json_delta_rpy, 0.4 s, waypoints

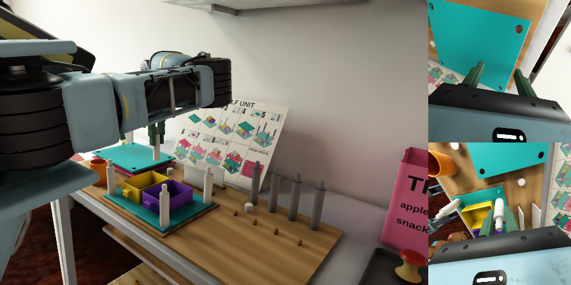R 506 42 153, 0 -1 -100, 100 -2 0, 21. L 562 343 85, 0 -35 -94, 2 94 -35, 66. Base. Camera -61 -621 417, 76 58 -29, 62 -78 5

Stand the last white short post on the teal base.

{"right": {"position": {"x": 0.9, "y": 3.9, "z": -36.8}, "rotation": {"roll": 0.3, "pitch": -0.3, "yaw": 0.0}, "grip": 0.11}, "left": {"position": {"x": 0.2, "y": -0.5, "z": 0.4}}, "base": {"forward": 0.1, "left": 0.0, "turn_left": 0.0}}
